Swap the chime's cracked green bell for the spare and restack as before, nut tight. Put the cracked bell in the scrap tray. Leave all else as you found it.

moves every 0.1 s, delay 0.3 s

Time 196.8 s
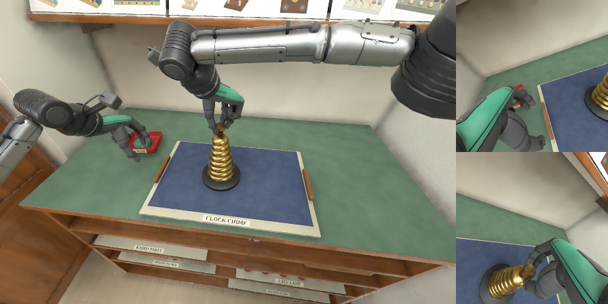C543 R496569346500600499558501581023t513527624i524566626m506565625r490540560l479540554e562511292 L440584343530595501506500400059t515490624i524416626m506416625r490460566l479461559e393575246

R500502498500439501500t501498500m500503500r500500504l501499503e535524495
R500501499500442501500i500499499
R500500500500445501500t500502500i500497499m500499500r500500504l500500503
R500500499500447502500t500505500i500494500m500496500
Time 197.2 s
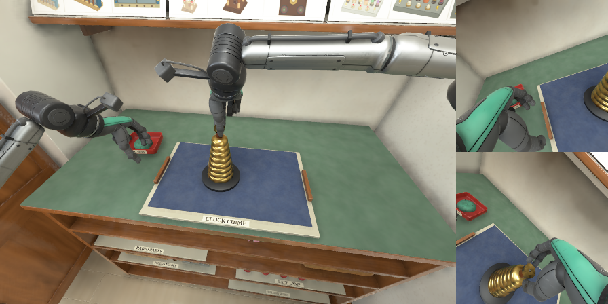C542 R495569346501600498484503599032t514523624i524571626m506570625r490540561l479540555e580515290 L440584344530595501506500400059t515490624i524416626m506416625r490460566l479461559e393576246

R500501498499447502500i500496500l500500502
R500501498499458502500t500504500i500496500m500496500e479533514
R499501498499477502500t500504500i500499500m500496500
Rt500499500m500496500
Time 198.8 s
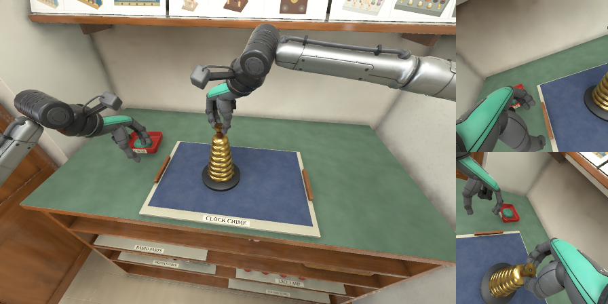C543 R495569346500600498451502587020t514530624i524566625m507565624r491540561l479539555e587521288 L440584344530595501506499400059t515490624i524416626m506416625r490460566l479461559e393576246

R500499497500561499500t500501500i500499500m500499500r501500501l500499501
R500499497500540499500t500499500i500501500m501501500
R500500498500496499500t501499500i500503500m500503500
R501501499499458500500t501498500i500503500m500503500
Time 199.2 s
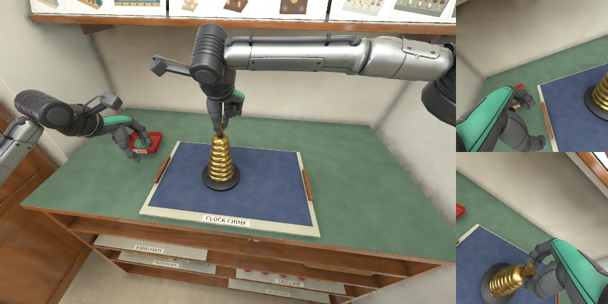C543 R496569346499600498531502595020t514530624i524566625m506564624r490540558l479540552e570515292 L440584344530595501506500400059t515490624i524416626m506416625r490460566l479461559e393575246

R502501498499442500500i500503500e544508495
R501501498500440501500t500499499i500501500m500502500
R500501498500439501500m500501500
R500501499500440501500t501504500i499496500m500497501r499501507l500500506e532524494
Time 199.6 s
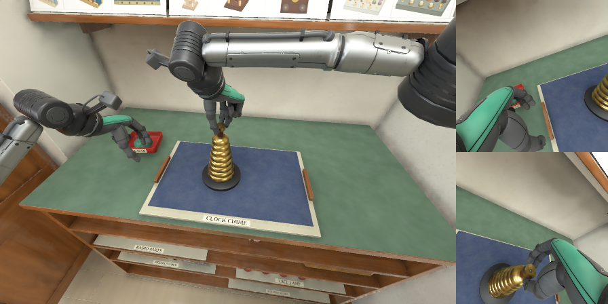C543 R496569346500600498538502592025t514527624i524568625m507567624r491540559l479539553e568515292 L440584343530595501506500400059t515490624i524416626m506416625r490460566l479461559e393575246

R500501499500443501500t501503501
R501500499500446502500m500496501
R501501499499447502500t500497500i500496500m499500500
R500501499499450502500t500504499i500499500m500498499
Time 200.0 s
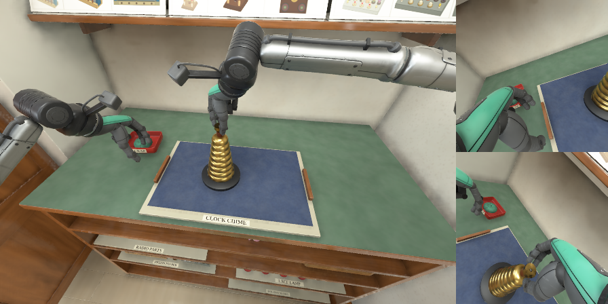C543 R495569346501600498458503591027t514526623i524568625m507568625r491540560l479539554e586519289 L440584343530595501506500400059t515490624i524416626m506416625r490460566l479461559e393575246

R499501498500480502500t500510497i500495499m500495498r500500498l501500498e488511507
R500501497500519501500t501518495i499492498m500492497r500500497
R501499496500545500500t501519495i499492498m500492497l501500497
R500499496500551500500t502515496m500494498r500500497l501500497
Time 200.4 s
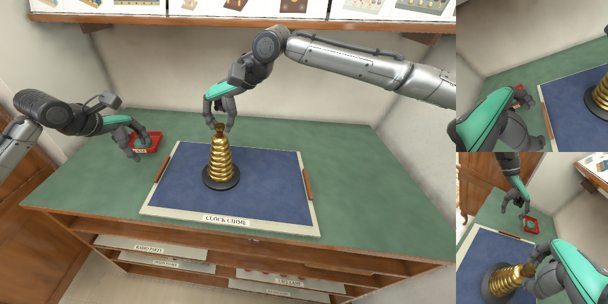C543 R495568347501600498408502540024t515527624i524567626m506566625r490541566l478539559e588528289 L440584343530595501506500400059t515490624i524416626m506416625r490460566l479461559e393575246

R499499497500553499500t504515495i498491497m499492497r500500497
R499499498500557499500l500500498e468479509
R499499498501560499500r500500497l500500498
R499499497501561499500t504516495m500493497l500500498
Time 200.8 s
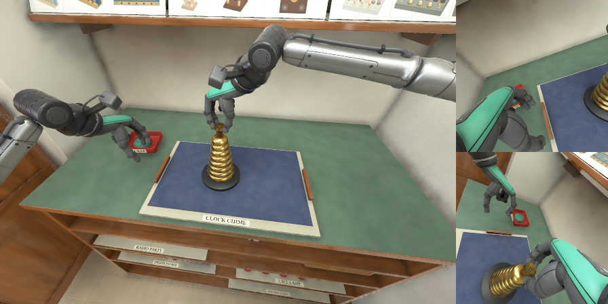C543 R496569346500600498433502574019t513531624i524566625m507564625r490540563l479539556e589522288 L440584343530595501506500400059t515490624i524416626m506416625r490460566l479461559e393575246

R499499497501561499500t502511497i499495498m500496498e442495513
R499499498500561499500t500503500i500499500m500499500r500500501l500500501
R500498497500547499500t500499500i500501500m500501500
R500499498500506499500t500499500i500502500m500502500e487504502
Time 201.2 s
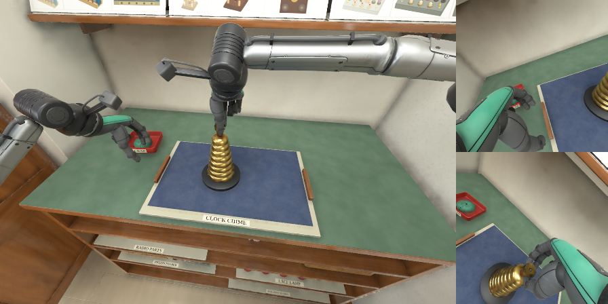C543 R496569346500600498506502600019t514530624i523566625m505563625r490540560l479539554e577514291 L440584343530595501506500400059t515490624i524416626m506416625r490460566l479461559e393575246

R500500499500465499500t501498500i500502500m500502500r500500501
R501500499500444500500t501498500i500503500m500502500
R501500498500440501500t500497500m500503500e545513494
R501501498500439501500i500501500
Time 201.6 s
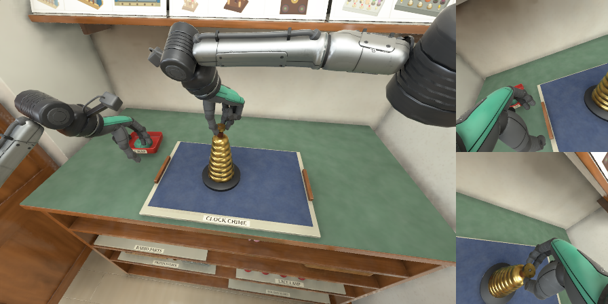C543 R496569346500600498557502582023t513528624i523567625m506565625r490540561l479539555e563513293 L440584344530595501506499400059t515490624i524416626m506416625r490460566l479461559e394576246

R500501499500440501500m500503500r500500501l500500501
R500501499500443501500t501499500r500500502l500500502
R500500500500446501500t501502500i500499500m501499500r499500505l500500505
R501500499500447501500t501504500i500496500m501496500e497525506
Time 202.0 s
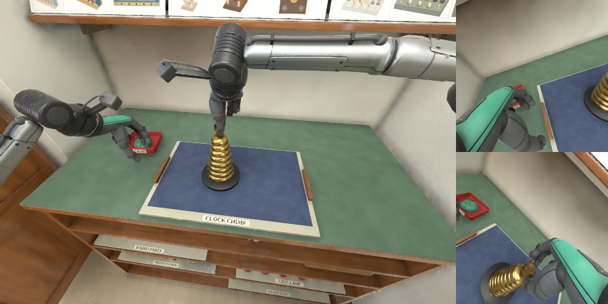C543 R495569346501600498481502598029t514525624i523570625m506568625r491540561l479539555e581516289 L440584344530595501506500400059t515490624i524416626m506416625r490460566l479461559e393575246

R500501499499447502500
R500501498499460502500t500504500i500496500m500496500r500500501
R499501497499479502500t500503500i500501500m500501500
Ri500499500m500499500
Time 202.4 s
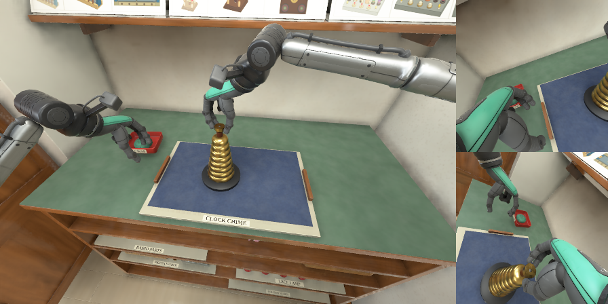C543 R495569346502600498418502558027t515526624i523568625m506568625r490540565l478539559e589524288 L440584344530595501506500400059t515490624i524416626m506416625r490460566l479461559e393576246

Rt501510497i499496499m500495498r500500498l501500498
Rt501515496i499492498m500492497r500500497
R500501498500505500500t501506498i500497499m500495498l501500497
R500500499500523499500t501507498i500496499m500494498r500500497l501500497
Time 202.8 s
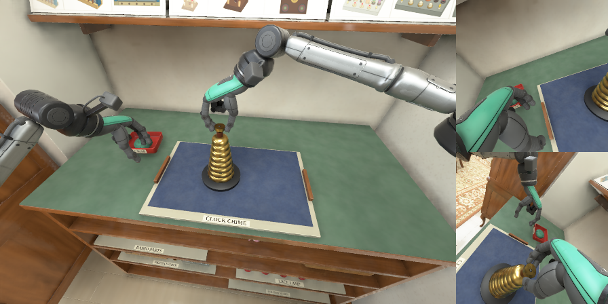C543 R495569346500600498403501524024t515528624i524568625m506567625r490540566l478539560e587529290 L440584344530595501506499400059t515490624i524416626m506416625r490460566l479461559e393575245

R500500498500541499500t501510497m499493498r500500497e502484497
R501500498501550499500t501512497i499496499l501500498
R501500498501552500500t501514496i499495498r500500497l500500498
R500500498501554500500t501515496i499493498m500491497l500500498e476478506
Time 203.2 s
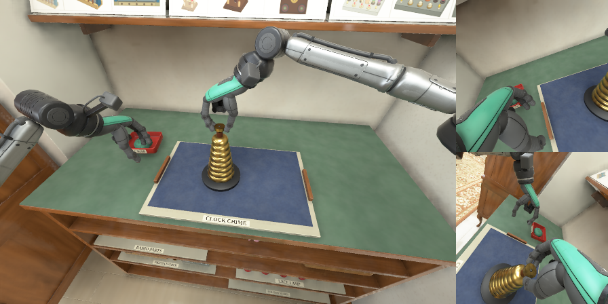C543 R495569346500600497407501536022t515529624i524566625m507566625r490540563l479539557e588528289 L440584344530595501506499400059t515490624i524416626m506416625r490460566l479461559e393576245

R500500498500558500500r500501497l500500498
R500499498500560499500r500501497l500501498
R500499498500561499500t501515495e445492514
R500499498500561499500t501508498i499497499m500496498r500500499
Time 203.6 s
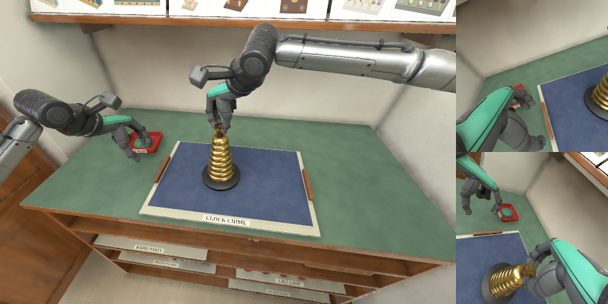C543 R495569346500600498452502588020t515530624i524566625m506565625r490540560l479539554e587518288 L440584343530595501506500400059t515490624i524416626m506416625r490460566l479461559e393575246

R500499498500561499500t500501500i500501500m500501500r500499502l500499501e438502509
R501500497500535500500t500499500m500502500l500499501
R500500498500491500500t500499500i500502500m500502500
R501501499500456500500t501499500i500502500m500503500
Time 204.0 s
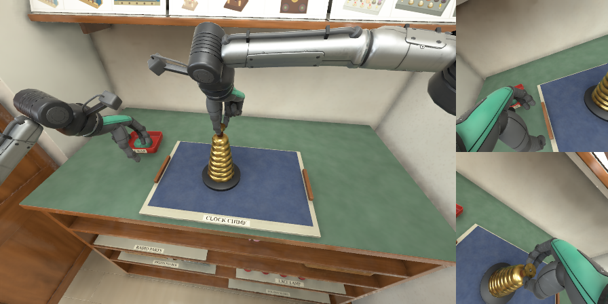C543 R496569346500600498533502594020t515529624i524565625m506564625r490541557l479540552e569512291 L440584344530595501506500400059t515490624i524416626m506416625r490460566l479461559e393575246

R502501499500442500500t501498500i500503500m500503500e546510495
R501501499499439501500i500501500
R500501499499438501500e539520494
R499502499500440501500t500499500m500501500r500500502l501500502
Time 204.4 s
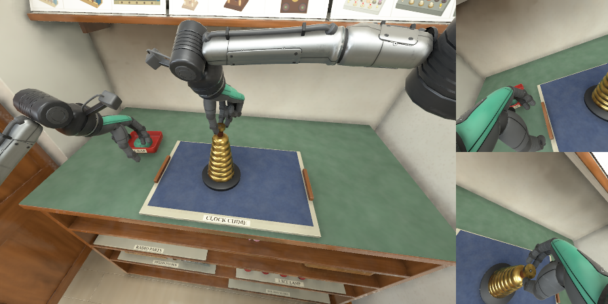C543 R495568346500600498537502593025t515527624i524568625m506567625r490540559l478539553e568512292 L440584343530595501506500400059t515490624i524416626m506416625r490460566l479461559e393575246

R500501499500444502500t500498500i499501500l501500503
R501501499500446502500t500503500i499498500m500497500r500501506l500500506
R501500499500447502500t500504500i499497500m500496500l500500505
R500501499500449502500m500496500
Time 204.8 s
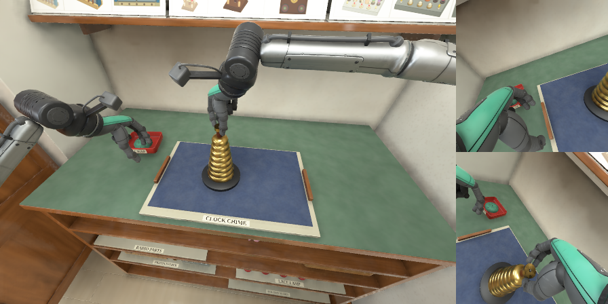C543 R495569346502600498456503590028t515526624i524569625m506569625r490540560l478539554e585517288 L440584344530595501506500400059t515490624i524416626m506416625r490460566l479461559e393576246

R499501498499465502500t499504500i500501500m500496500e480528512
R499501497499484502500t500502500i500499500m500499500
Rt500510497i500497499m500497498r500500498l500500498
Rt501517495i499493498m500494497r500500497
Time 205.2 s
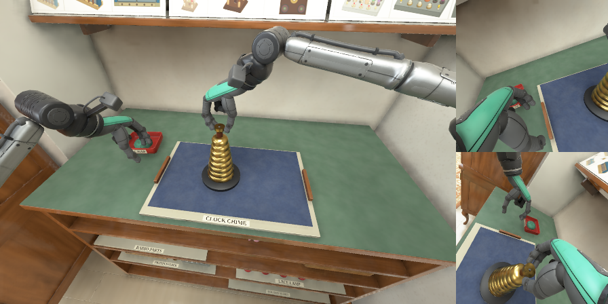C543 R495569347502600499407502538024t516528624i524568625m506566625r490540565l479539559e588527289 L440584344530595501506500400059t515490624i524416626m506416625r490460566l479461559e393576246

Rt500513496i499495499m500495498l501500497
R499500498500506500500t500515496i499494499m500493498r500500497l501501497
R499500499500517500500t501517495i499493499r500500497
R499500499500526500500t501520494i499492498m500491497l500500498
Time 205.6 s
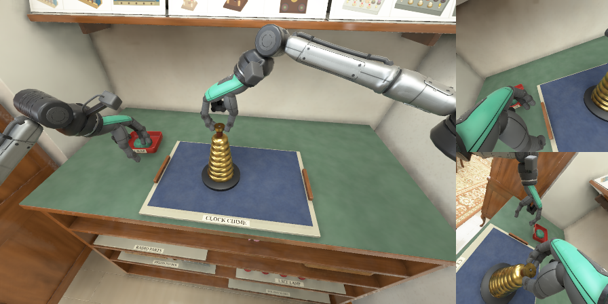C543 R495569346500600498403501524022t516529624i524566625m506565625r490541564l479539558e586531290 L440584343530595501506500400059t515490624i524416626m506416625r490460566l479461559e393575246

R500500499501530500500t502523492m500490496r500500497l500500498
R500500499501530499500t502524491i499492497l500500498
R500500499501530499500t503525491i499490497m499488495r500501497l500501498e492488502
R500500499500531500500l500501498
